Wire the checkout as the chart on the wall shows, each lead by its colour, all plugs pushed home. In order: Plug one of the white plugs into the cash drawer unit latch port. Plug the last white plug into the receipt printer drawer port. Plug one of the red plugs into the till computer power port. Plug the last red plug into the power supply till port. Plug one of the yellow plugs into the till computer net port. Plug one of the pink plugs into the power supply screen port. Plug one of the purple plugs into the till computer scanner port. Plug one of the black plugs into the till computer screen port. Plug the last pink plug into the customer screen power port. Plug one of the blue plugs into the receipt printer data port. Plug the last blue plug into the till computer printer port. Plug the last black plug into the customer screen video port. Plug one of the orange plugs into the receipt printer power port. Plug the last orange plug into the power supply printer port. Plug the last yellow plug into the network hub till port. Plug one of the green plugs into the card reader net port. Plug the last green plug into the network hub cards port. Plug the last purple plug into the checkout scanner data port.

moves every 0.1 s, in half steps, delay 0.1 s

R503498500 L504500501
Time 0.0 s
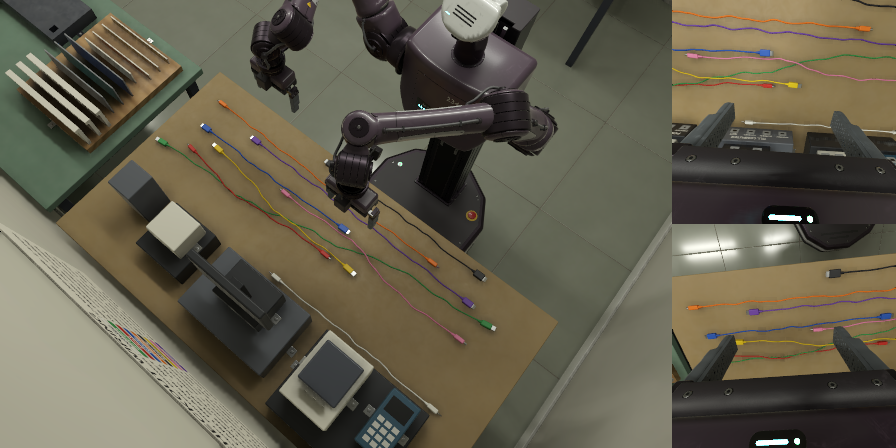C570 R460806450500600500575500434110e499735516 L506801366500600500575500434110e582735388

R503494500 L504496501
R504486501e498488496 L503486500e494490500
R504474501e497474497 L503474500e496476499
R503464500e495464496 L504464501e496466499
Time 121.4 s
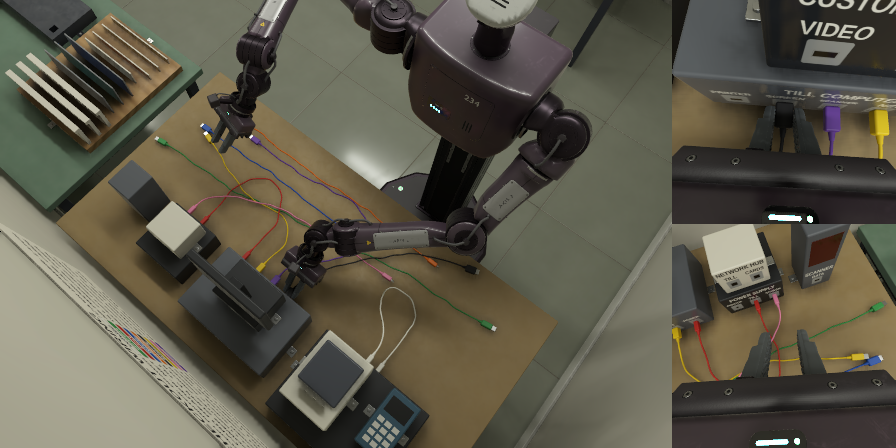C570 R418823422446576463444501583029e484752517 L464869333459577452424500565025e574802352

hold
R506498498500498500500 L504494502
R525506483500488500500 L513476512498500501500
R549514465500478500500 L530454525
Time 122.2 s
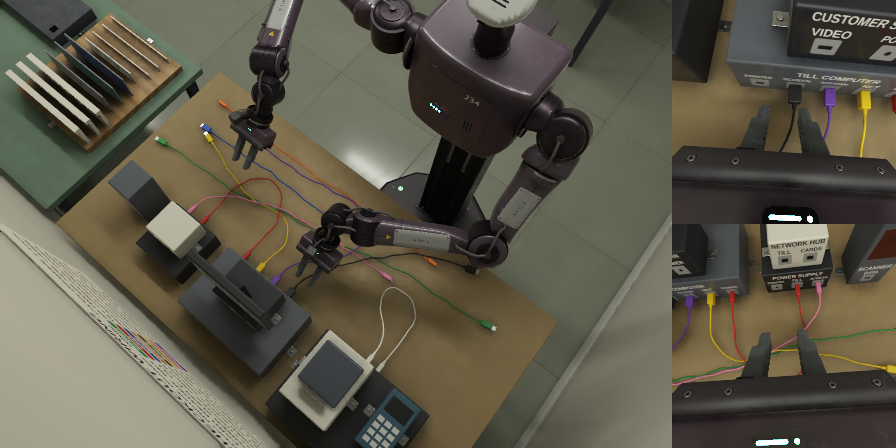C570 R436829410460576449422501562029e483751516 L477854339458576451424499565032e586806345

R558518457500472500500 L563478466
R521506487500490500500 L522492486e508490485
Le483480483
R500500506 Le480478483
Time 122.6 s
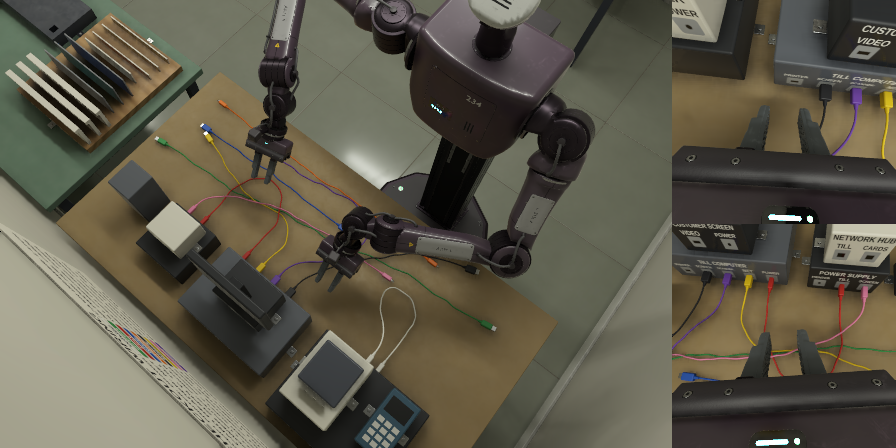C570 R446832402469576442412500548029e479752512 L488850333459576450422499563032e598808340

Le481480485
Le480476486
R527504482500488500494 L529492485500498500500
R564520455500470500500 L569480463500496500500e554504482
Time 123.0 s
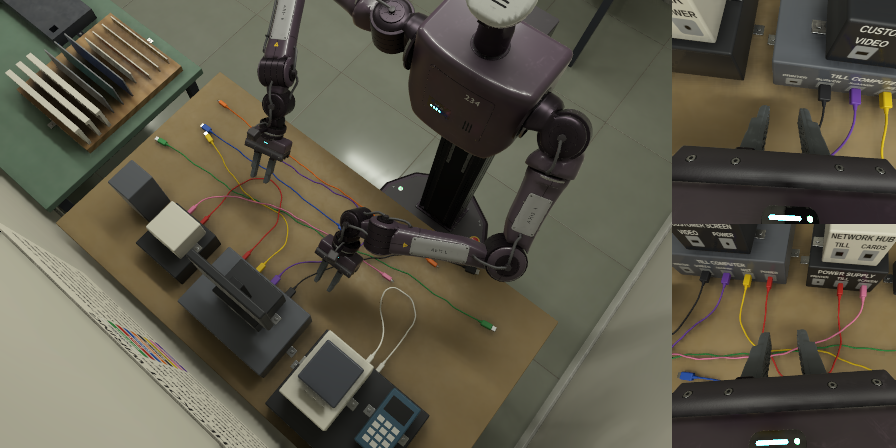C570 R446832402470576442412501547029e480752513 L488850333459576450422500562032e594803336

R592530438500458500500 L599472446502494499500e582514484
R598530433500452503500 L605468440500492500500e590516493
R599532434500452500500 L606470442500492500500
R596532437500452500500 L604470443500494500500
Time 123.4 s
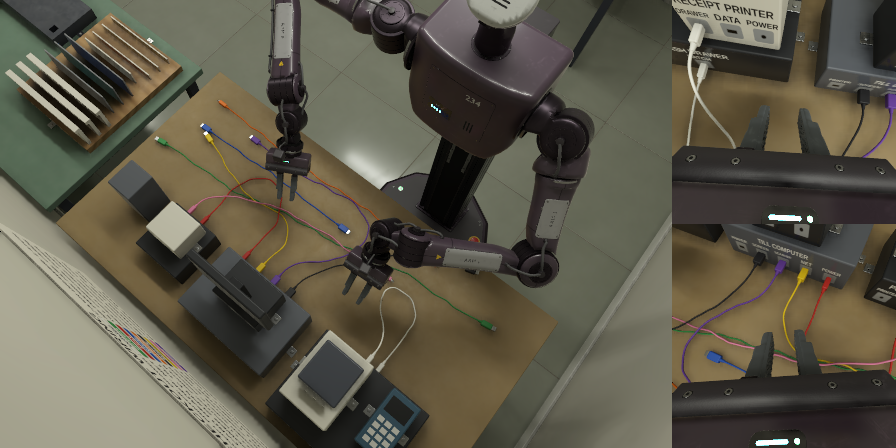C570 R466839389490576436401500515023e473754504 L509844322462576448419500559032e611805333

R595532438500452500500e454518420 L603468444499492498500
R595532438500452500500e456516408 L603468444499492498500
R596530437500452500500 L603470442500492500500
R598532438500454500500 L605470440500492500500
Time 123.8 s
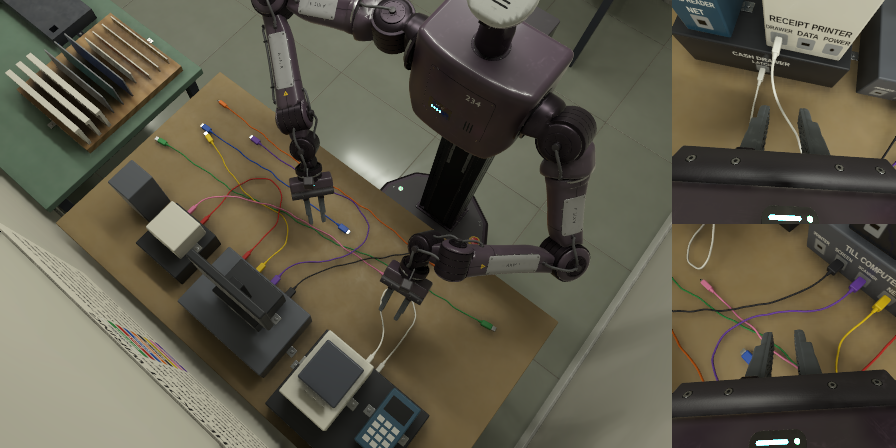C570 R487847375514576437402500478023e463758487 L531837310464576446416500555032e630808337

R596532440500454500500 L606470442500492500500e578462492
R597530441500452500500 L606470442500492500500
R596530442501452502500 L606470442499492498500
R593532442501454502500 L606472445500492500500e596424501
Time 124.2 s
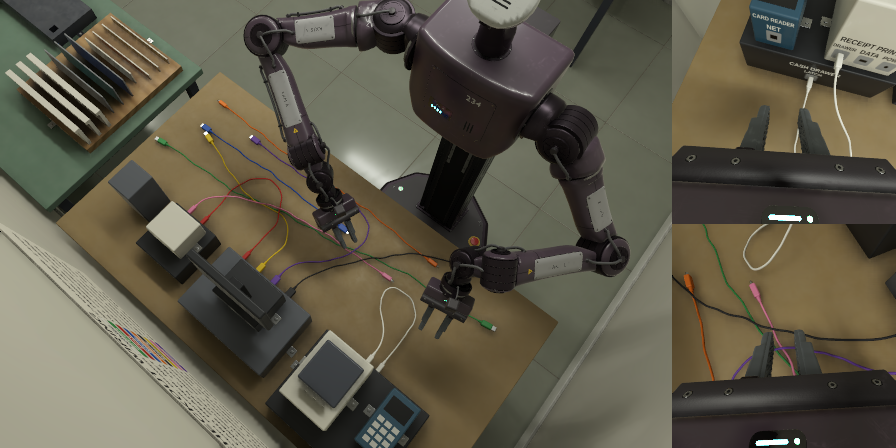C570 R508855361536576446417500445023e459764464 L554831297467576444413499550032e648800337

R578526453500462500500 L598472448500494500500e588424513
R552516471500474500500 L588472455500494500500e574426518
R531508486500484500500 L578472461e559436522
R514504495499492498500 L560478469499496498500e542468524
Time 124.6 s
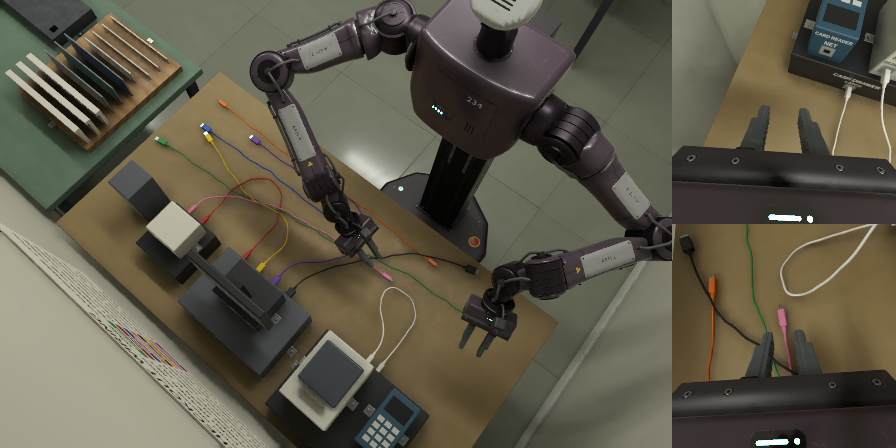C570 R523860352548577458434500425023e461769442 L575825285470576443411499545032e669782339

L544484477e523496523
L526490488e510504515
Le503500503
hold
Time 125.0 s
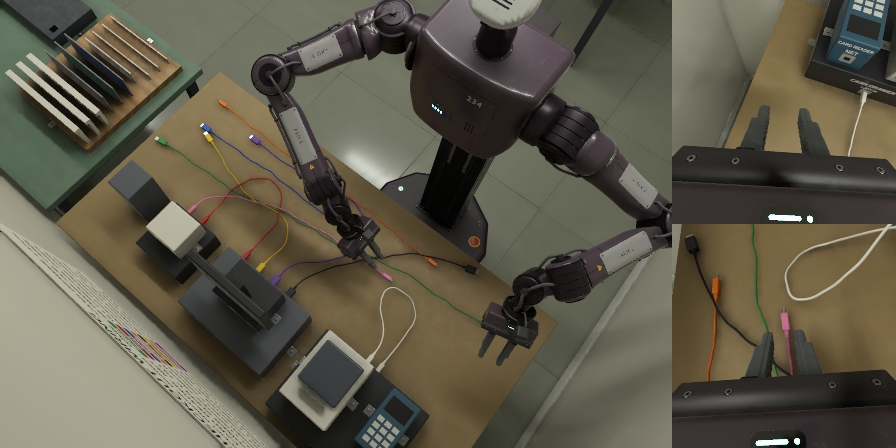C570 R524860351550576458435500424023e462769440 L583823281471576442410500544032e675779345

hold
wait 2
L500496506
R498498504 L501496507
hold
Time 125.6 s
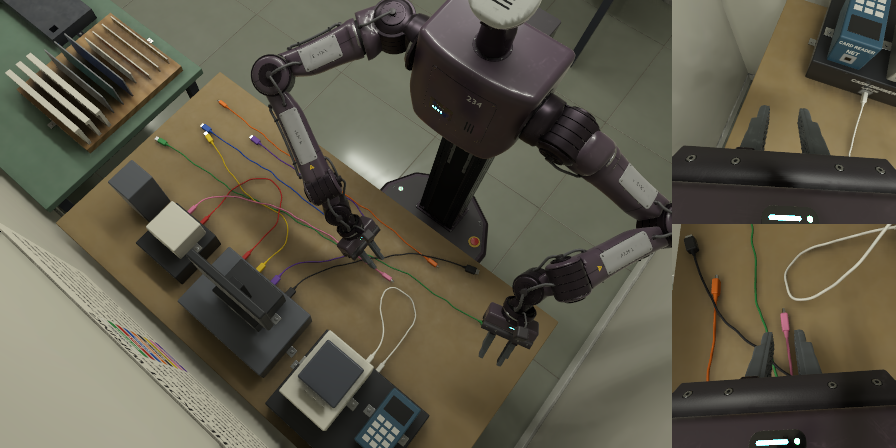C570 R524860351549576458435500424023e462769440 L583822281471576442410500544032e675779345

hold
hold
R515518490498496501500
R530538476500494503500
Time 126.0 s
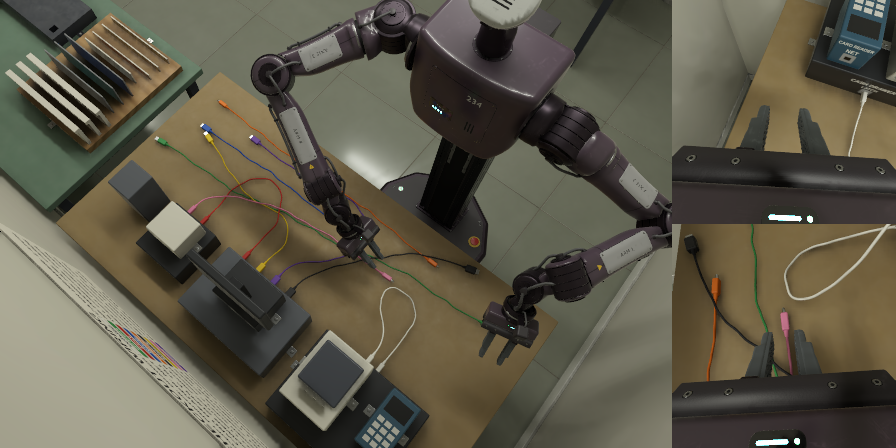C570 R524861351549576458435500424023e462769440 L583822281471576442410500544032e675779345

R536546471501496502500
R530544474500496500500
R518534487
R506522500
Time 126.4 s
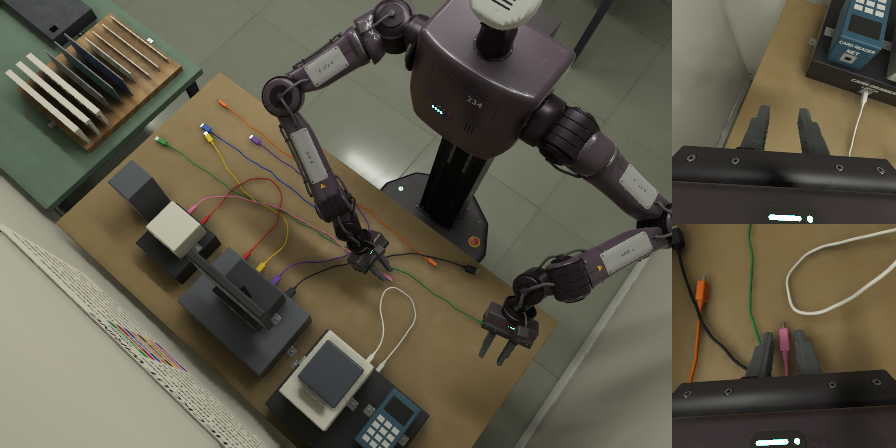C570 R532871345551577461439500421023e468776430 L584823281471576442410500544032e675779345

R501514504
R498510504
L500498503
hold
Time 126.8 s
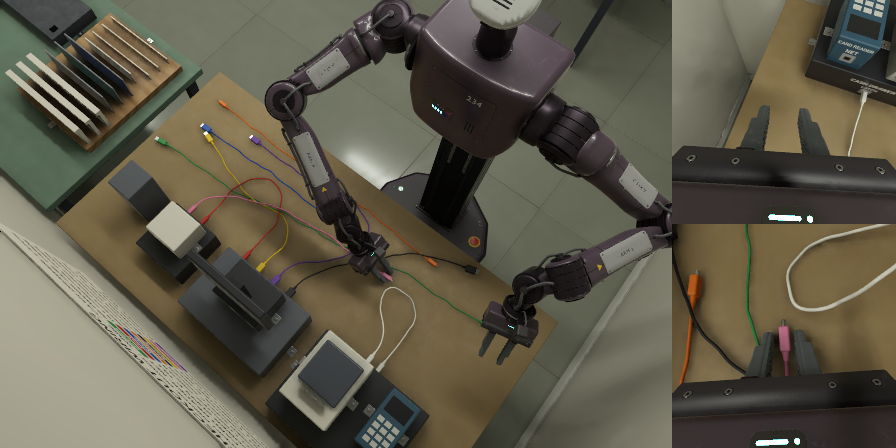C570 R532874345550577461439500421023e469778429 L583822282471576442410500544032e675779345

R500498500500500500477
hold
hold
hold
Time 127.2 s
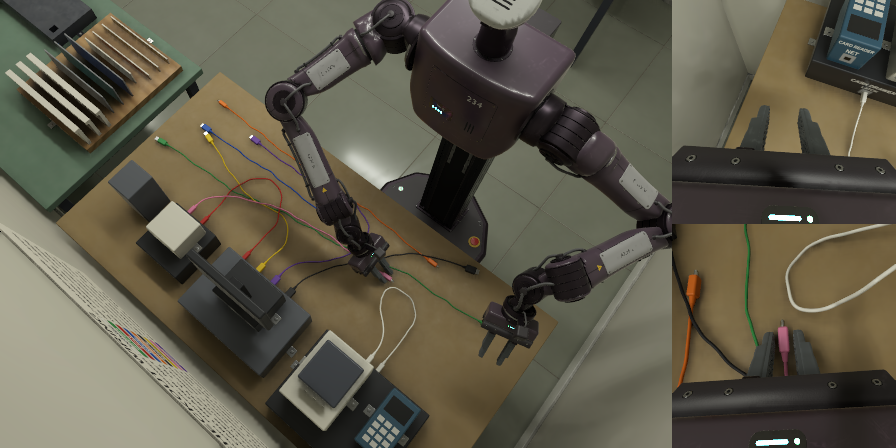C570 R532874344551577461439500421013e469778429 L583822281471576442410500544032e675779345

hold
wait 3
R486470493500508500500
R468440485500518500500
R450420485500532500500
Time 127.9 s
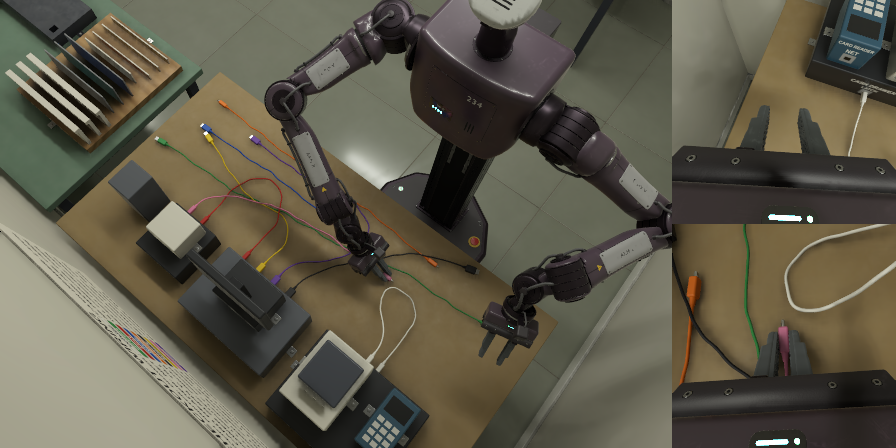C570 R531872344550577459437500423011e468777430 L583822281471576442410500544032e675779345

R438416490500542500500
R430432505498550501500
R428454518498556501500e479484564
R429474531499558498500e486490560
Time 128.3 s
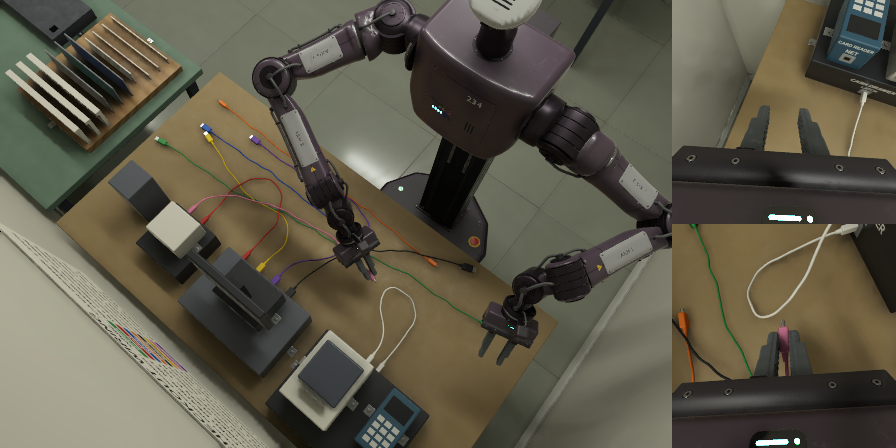C570 R517855341534577446416499446011e462770441 L583822281471576442410500544032e675779345

R428480534499558498500
R429484538500558500500
R429484538501558502500
R429482538500558500500
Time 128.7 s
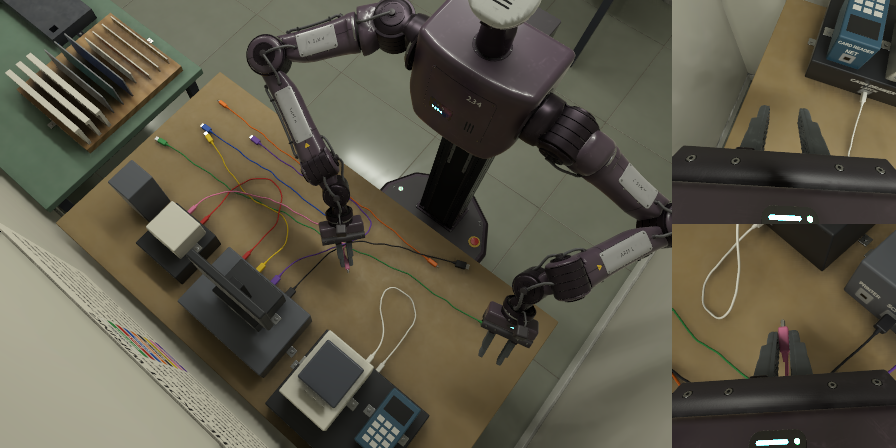C570 R501850348508577436401500488011e460768454 L583822281471576442410500544032e675779345

R428482539500558500500
R424486540501558502500
R415488537501556502500
R399494527500552500500
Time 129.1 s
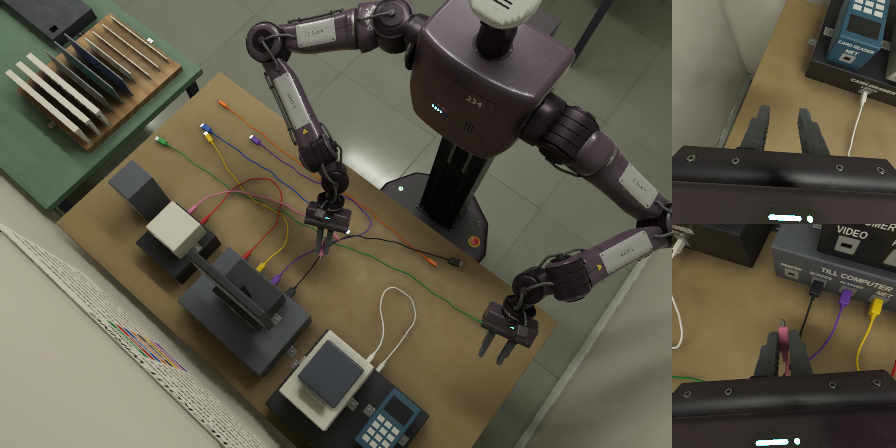C570 R485846356479577439405500533011e459768462 L583822281471576442410500544032e675779345

R384502514500546500500
R383510488501532502500e499500477
R393514466501520502500e498502462
R423512458500510500500e500502457
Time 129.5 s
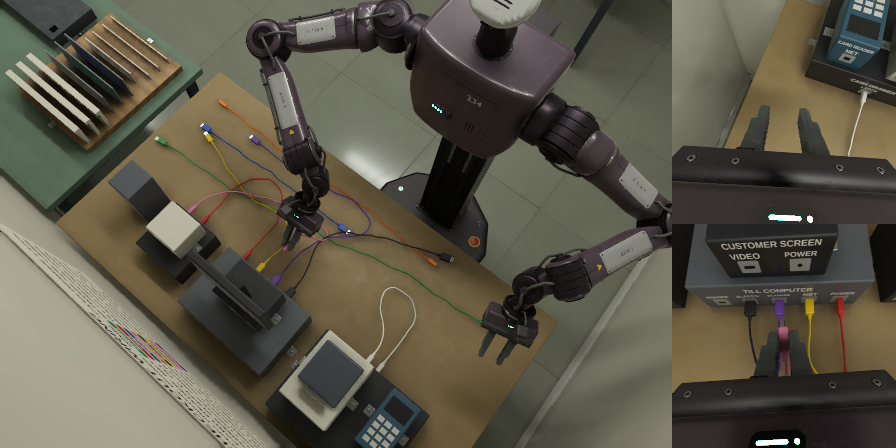C570 R460847358460577450422500562011e459768461 L583822282471576442410500544032e675779345

R457506463
R484502482
hold
R503498503
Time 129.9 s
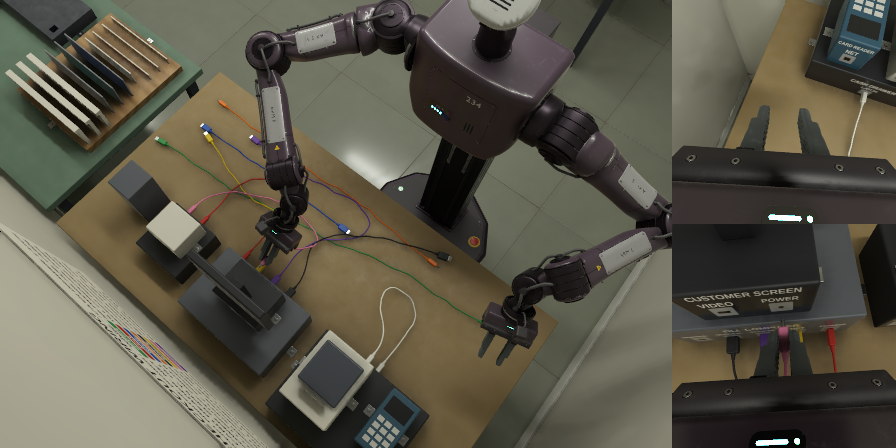C570 R449849350458577452425499566011e459768455 L583822281471576442410500544032e675779345

hold
hold
hold
hold
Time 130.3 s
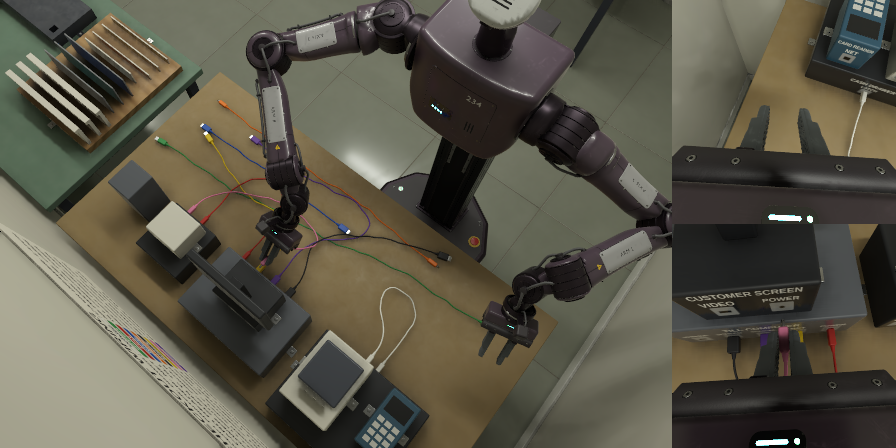C570 R449849350458577452424500565011e459769455 L583822282471576442410500544032e675779345

R501500502
hold
hold
hold
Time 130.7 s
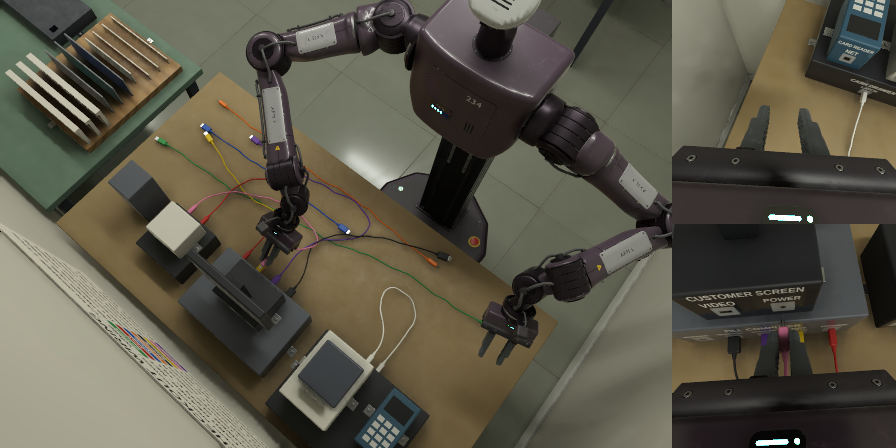C570 R449849350458577452424500565011e460769454 L583822281471576442410500544032e675779345

hold
R500498503
R498498501
R496496498
R493496495
R492496497
R492496497
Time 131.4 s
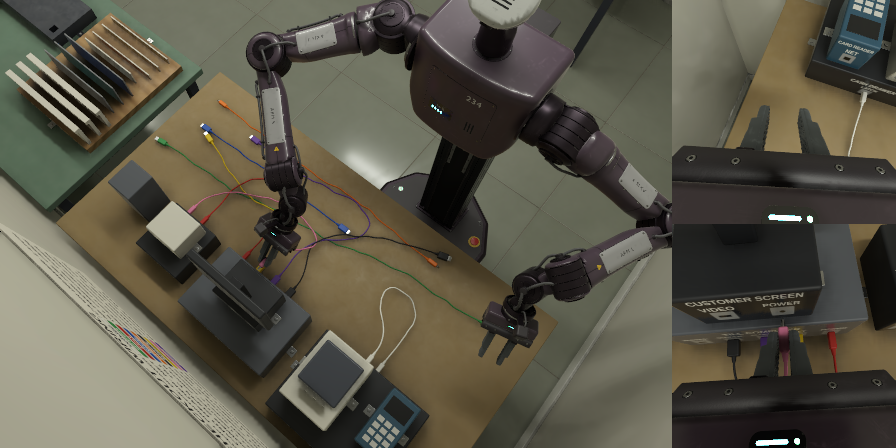C570 R448849349458577452424499565011e460769454 L583822281471576442410500544032e675779345

R493496495
R493498495
R495498494
R495498494
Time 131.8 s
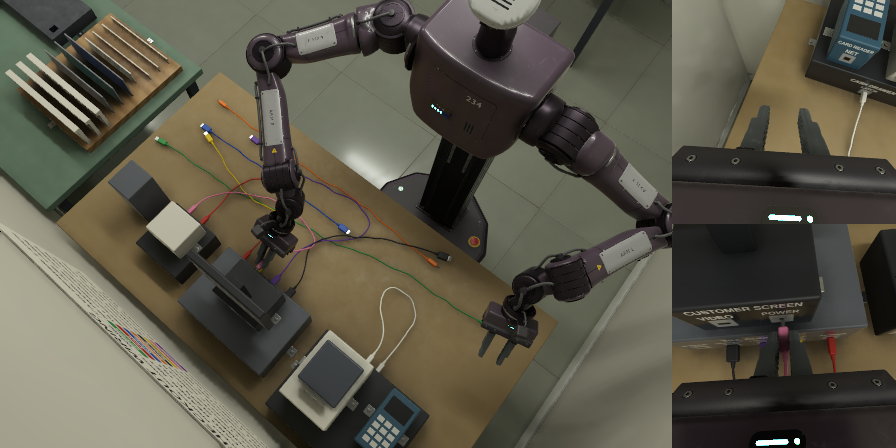C570 R446849347458577452424499565011e460769453 L583822281471576442410500544032e675779345

R492498494
R491496492
R489496491
R487496488
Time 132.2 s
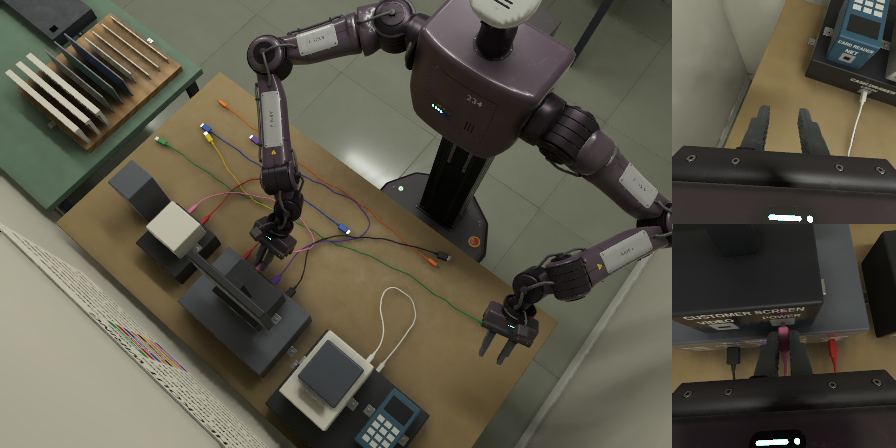C570 R445849346459578452424499565011e460769451 L583822282471576442410500544032e675779345

R485496486
R483496483
R481498485
R498500501500500500500
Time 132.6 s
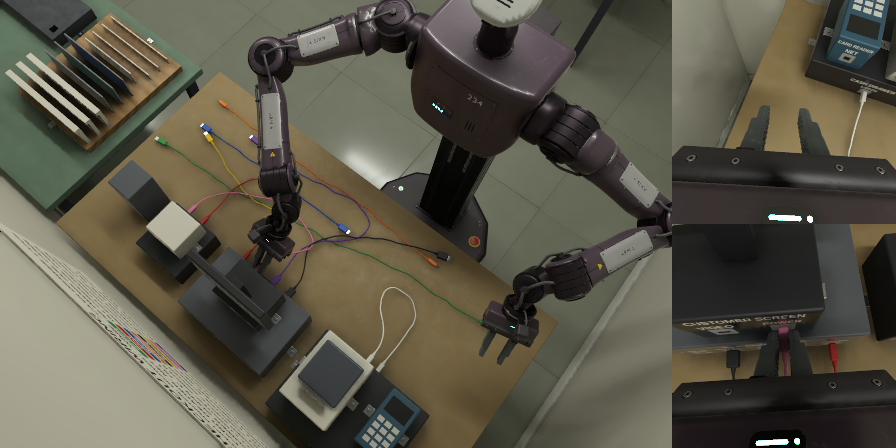C570 R444849345459578453424499565011e460769450 L583822282471576442410500544032e675778345

R498498501498500501500
hold
hold
hold
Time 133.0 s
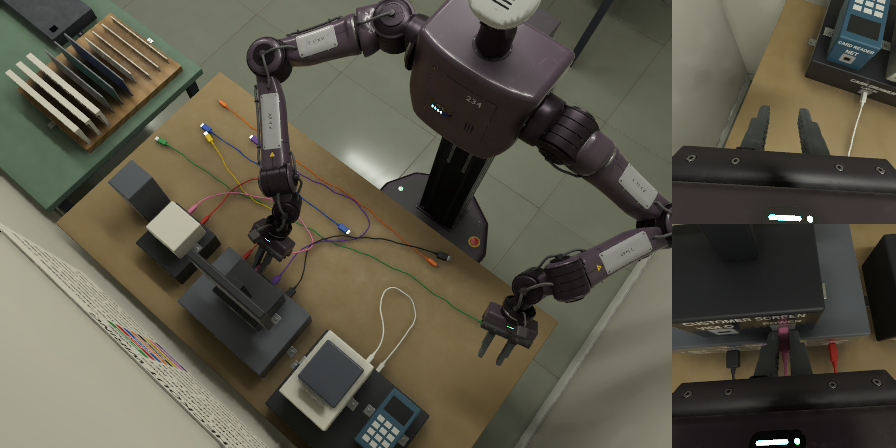C570 R444849345459578453424499565011e460769450 L583822281471576442410500544032e675778345

hold
R500498503500500500500
hold
hold
hold
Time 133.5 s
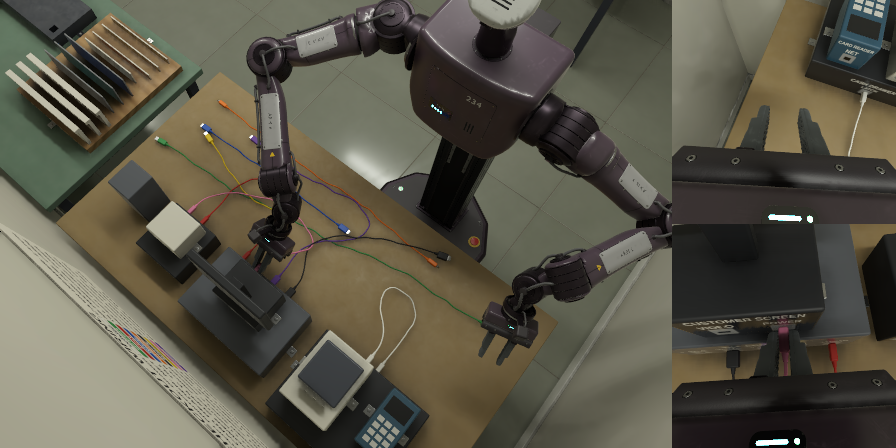C570 R444849345459578453424499565011e460769450 L583822281471576442410500544032e675779345

R500498503500500500512
hold
hold
hold
hold
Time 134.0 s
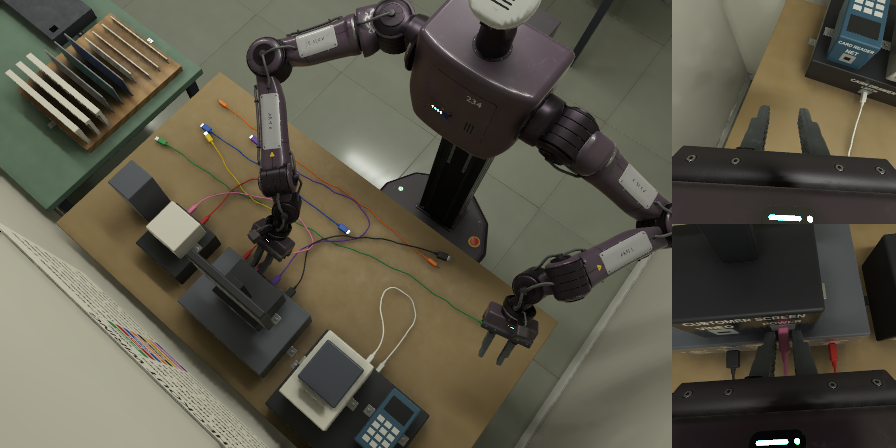C570 R444849345459578453424499565023e460769450 L583822281471576442410500544032e675779345

R509484511496500501500
R522460526
R540448545498490501500
R558452561500474500500
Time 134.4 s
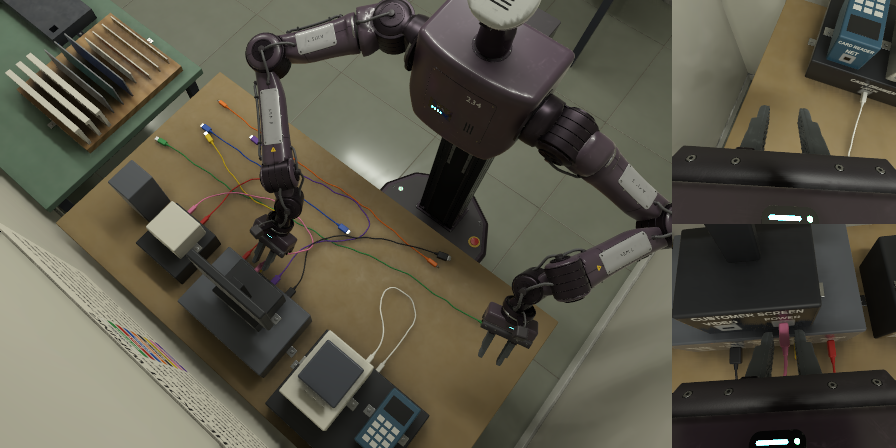C570 R447845348458577452424500565023e459767454 L583822281471576442410500544032e675779345

R565476562500458500500
R563506554500448500506
R557526546499444498500
R554532540499440498500
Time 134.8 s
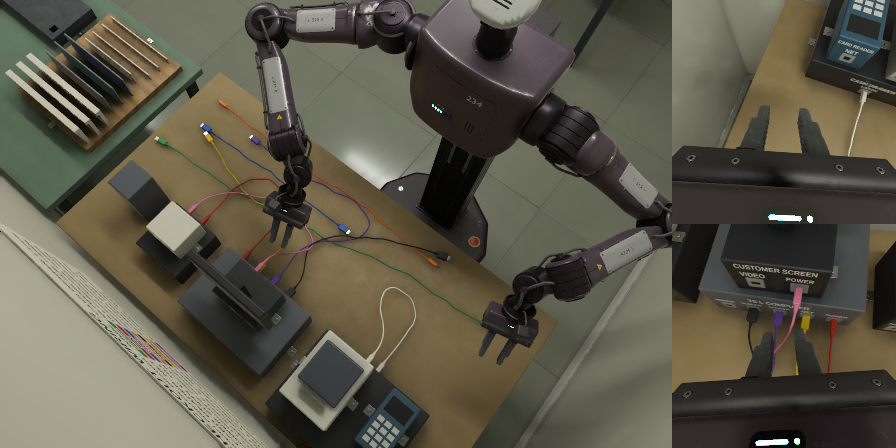C570 R460840360473577442409499541023e459763472 L583822282471576442410500544032e675779345

R554532540499440498500
R554532543499442498500
R555532545500442500500
R554530546500442500500
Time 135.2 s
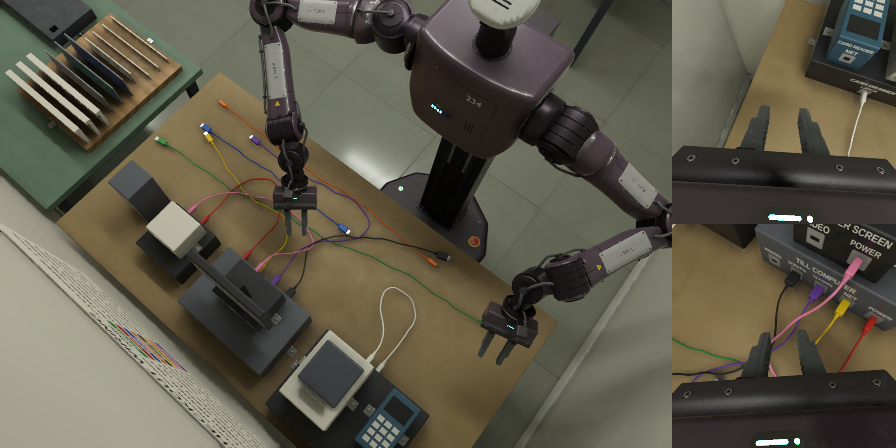C570 R472847369502576436400500497029e462762483 L583822281471576442410500544032e675779345

R555532548499442498500
R554532546499442498500e498500494
R552530547500442500500e494498484
R552528547499442498500e492502475
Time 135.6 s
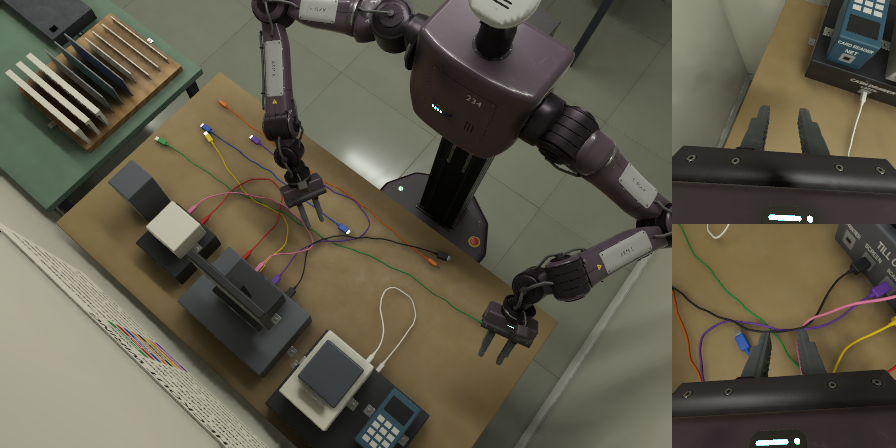C570 R483854379530576442411500454029e463762485 L583822282471576442410500544032e675779345

R544526541500452497500
R532518530502466499500
R517508520500480500500
hold
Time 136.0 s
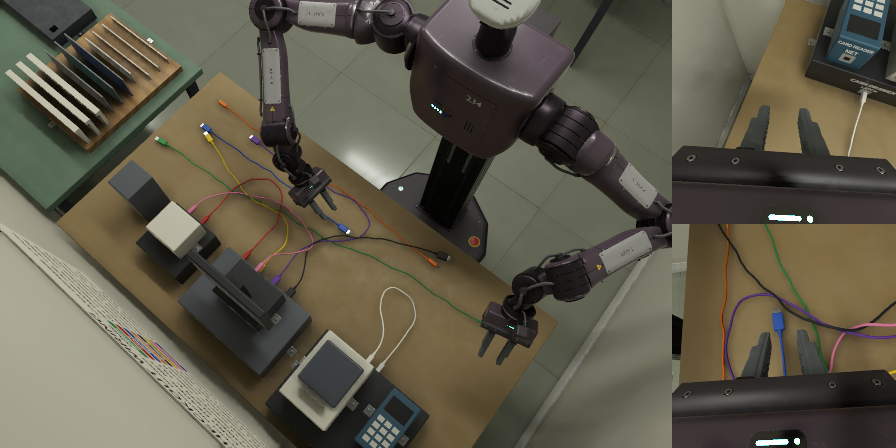C570 R493860388549575457433501425029e461763481 L583822281471576442410500544032e675779345

hold
R504504499
R518520487501498502500
R531538475
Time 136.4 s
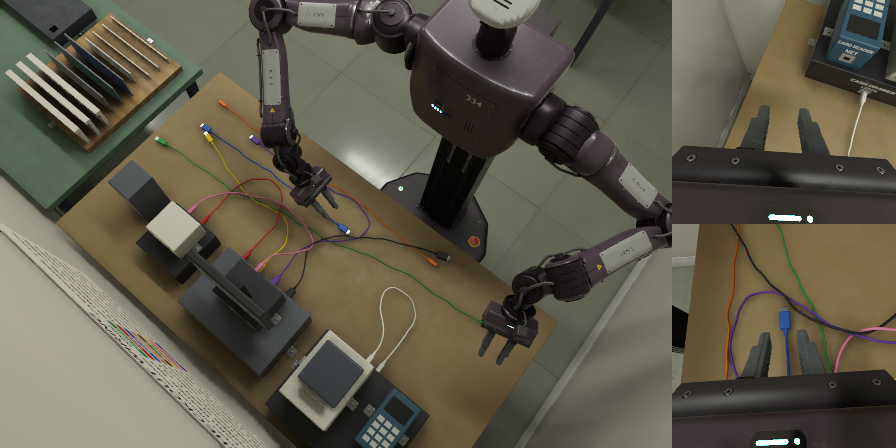C570 R494860389551575458436501423029e461763480 L583822282471576442410500544032e675779345

R537546470501498502500
R534544472501500504500
R521536484
R509526498
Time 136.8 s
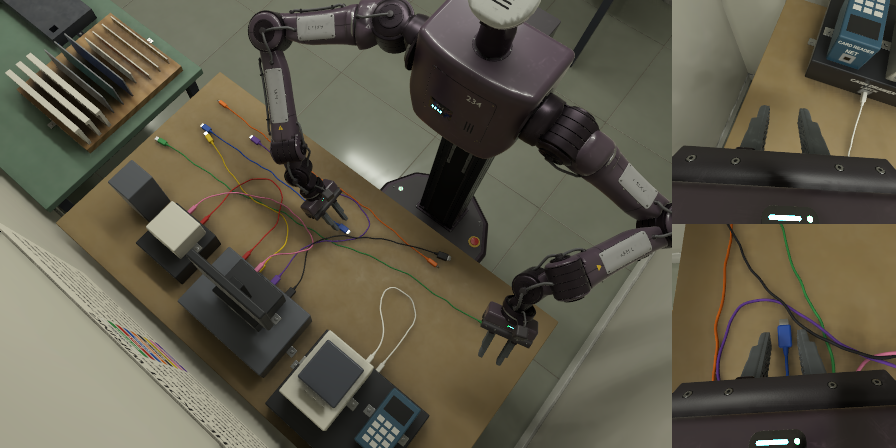C570 R501870382550577460437500422029e460769470 L583822281471576442410500544032e675778345

R500514503
R500508503
R500504503
hold
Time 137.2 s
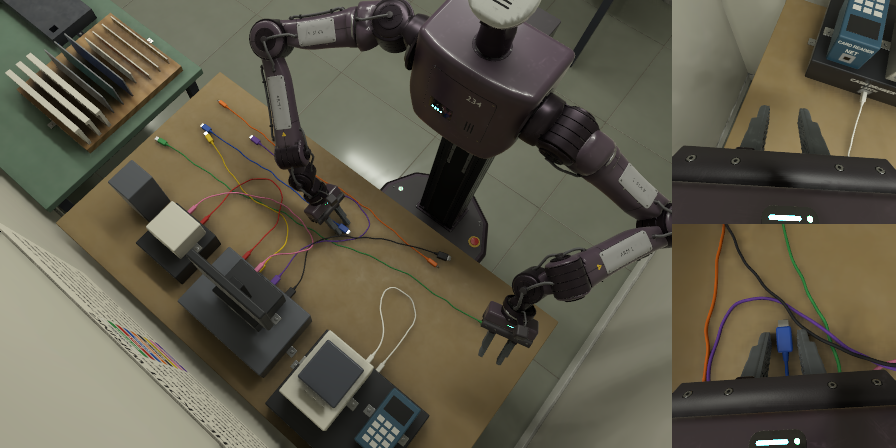C570 R502874382550577460437500423029e461772468 L583822282471576442410500544032e675779345

hold
R500500503500500500471
hold
hold
hold
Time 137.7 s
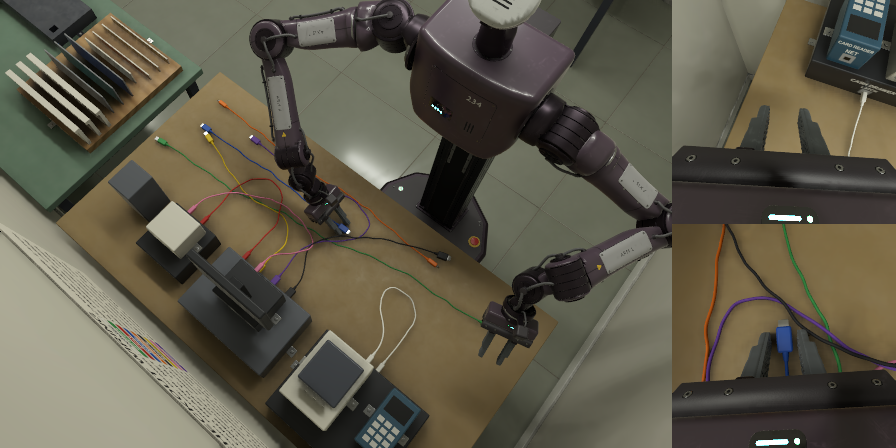C570 R502874382550577460437500422029e461772468 L583822281471576442410500544032e675779345

hold
R501500502
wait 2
R495474488500506500500
R486446472500514500500
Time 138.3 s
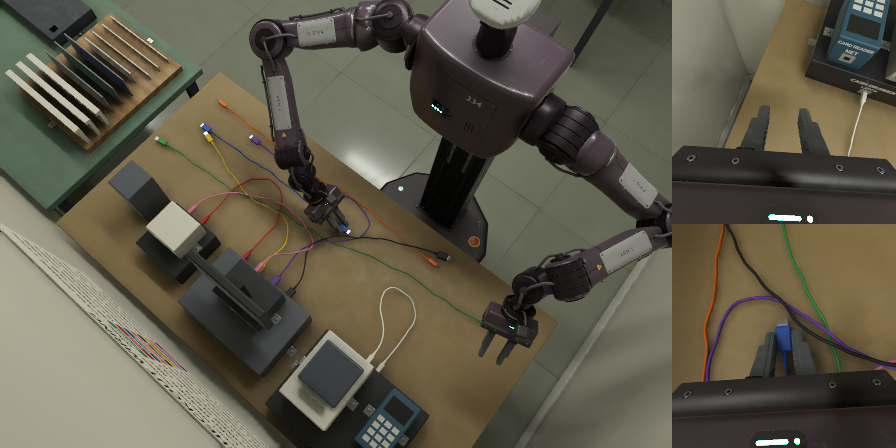C570 R502874382550577460437500423017e461772468 L583822281471576442410500544032e675779345

R482422455500522500500
R484412442499530498500
R497424433500540500500
R512442426498548501500
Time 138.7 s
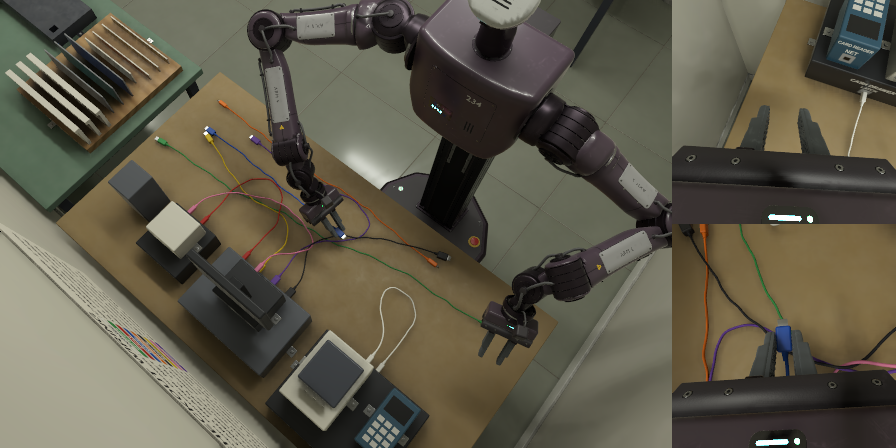C570 R498859372543577452425501434017e460767471 L583822281471576442410500544032e675779345

R526462427498552501500e497510460
R532478430500554500500e498518443
R533484431500554500500e503528431
R534486436498552501500e510530420
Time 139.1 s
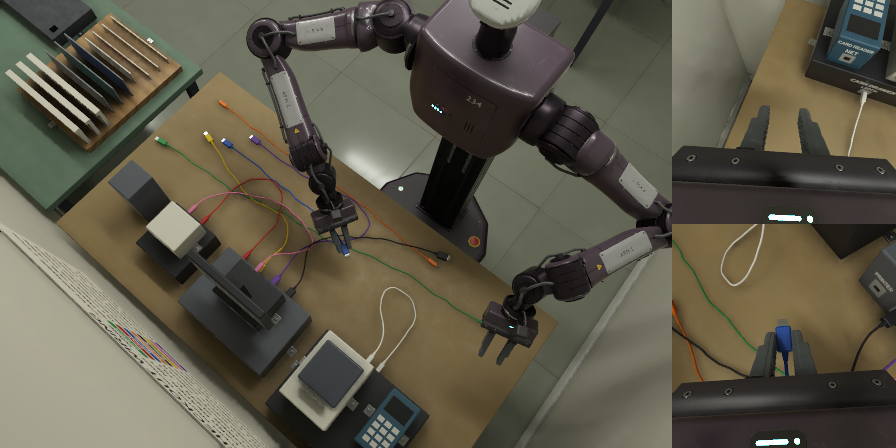C570 R503850356521577440405500468017e460769462 L583822282471576442410500544032e675779345

R532486437498552501500
R532486437500554500500
R532484437500554500500
R531484435498554501500
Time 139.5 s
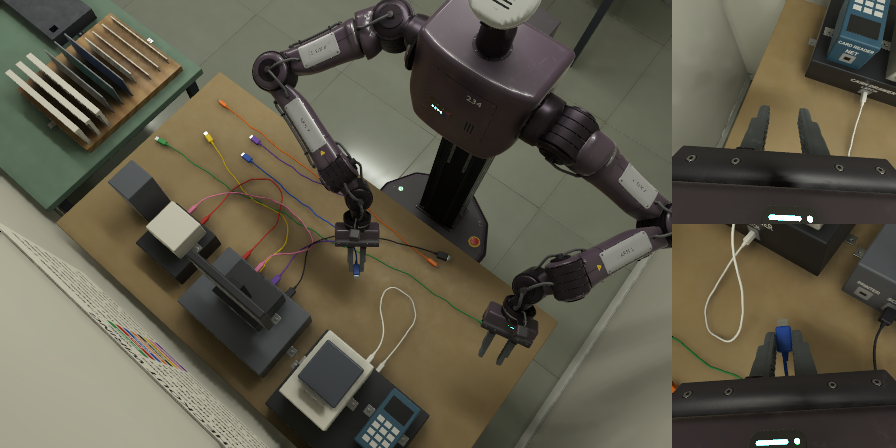C570 R510847341495577436400500508017e464776443 L583822281471576442410500544032e675779345

R532488430498554501500
R528490422500552500500
R520496411501546502500
R509506401501538502500
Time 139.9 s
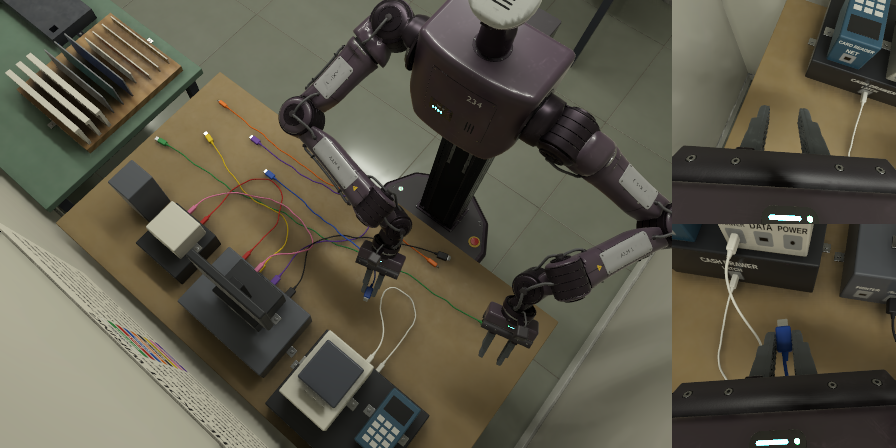C570 R517844324470577443412501547017e481788419 L583822281471576442410500544032e675778345

R488514401500526500500
R466514407499516498500
R458508433
R463504461498500501500
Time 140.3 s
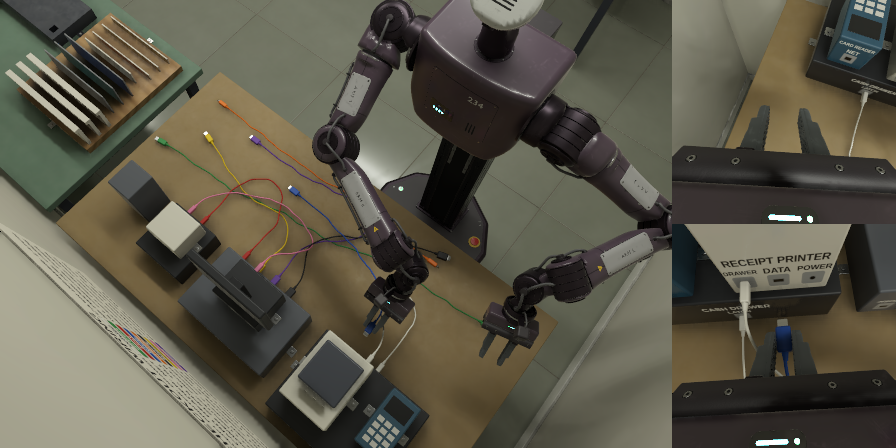C570 R516847302458577452424500565017e499785401 L584823281471576442410500544032e675778345

R477502483
hold
hold
hold
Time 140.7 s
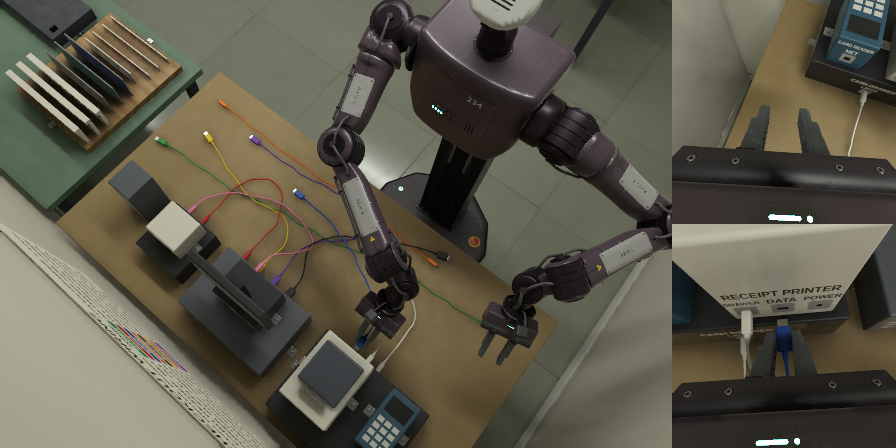C570 R511848296458577451424500565017e501782398 L583822281471576442410500544032e675778345

hold
hold
hold
R498498507
hold
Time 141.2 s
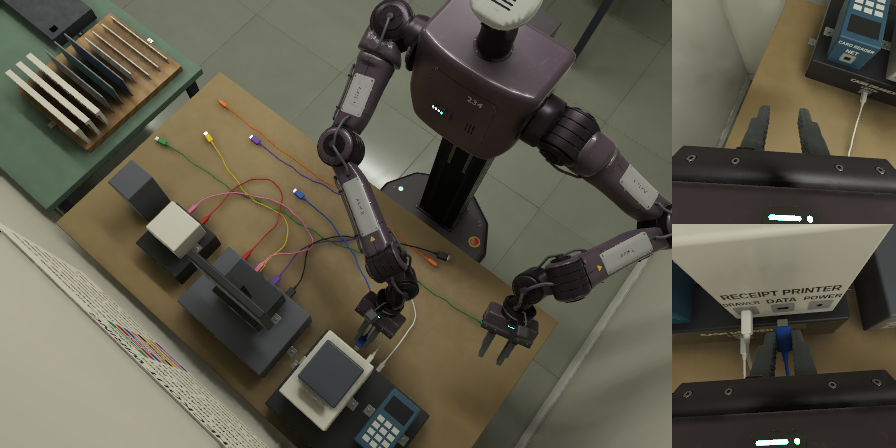C570 R511848296458577451424500565017e501782398 L583822281471576442410500544032e675778345

hold
hold
R498498501
R496496498
